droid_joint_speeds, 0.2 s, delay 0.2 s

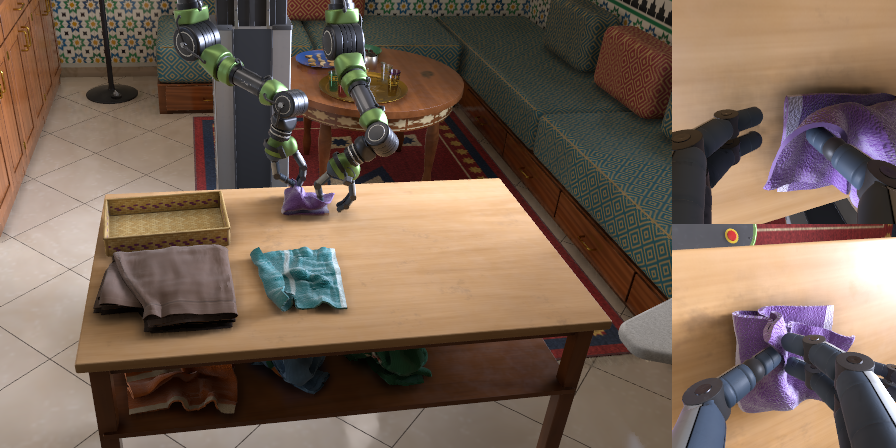R joints -45 5 75 -12 -92 -42, 363 79 67, 1 38 -93, 4 92 38, 1, tips 0 -11 146, 12 6 147, -12 7 147. L joints 11 8 58 50 -91 60, 443 168 35, -4 -25 -97, -15 -96 26, 36, tips 0 28 145, 12 -26 147, -12 -26 147. Torso joints 804. Base. Camera 2165 -214 1036, -83 19 -52, 20 98 5

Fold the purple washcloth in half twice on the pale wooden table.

[0.06, -0.11, 0.15, 0.02, 0.03, -0.06, 1.00, 0.000, 0.000, 0.000, 0.000, 0.000, 0.000, 0.000, 0.000, 0.000, -0.03, 0.00, 0.02, -0.16, -0.20, -0.14, 0.71, 0.000, 0.000, 0.000, 0.000, 0.000, 0.000, 0.000, 0.000, 0.000, 0.000, 0.000, 0.000, 0.00]
